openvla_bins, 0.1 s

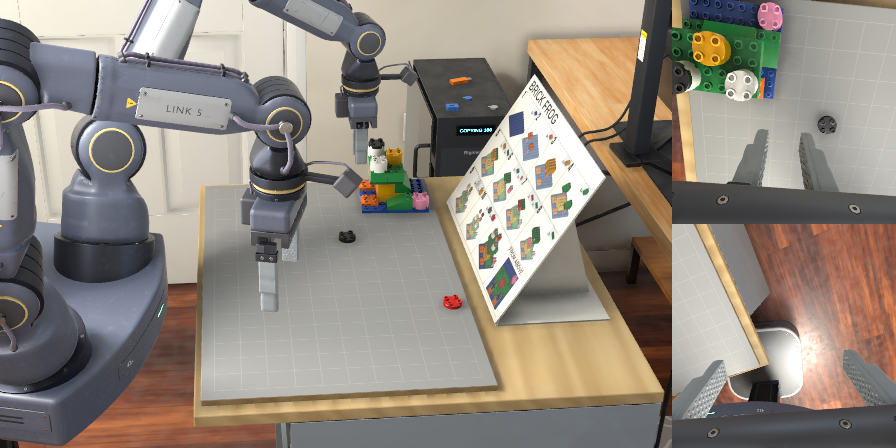R -70 65 1405, -1 87 49, -17 48 -86, 110. L 43 -130 2038, 0 87 49, 9 49 -87, 29. Base. Camera 1031, 1 -87 -49

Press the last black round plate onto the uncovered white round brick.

128 128 128 128 128 128 255 124 144 122 128 126 127 67 128 128 128
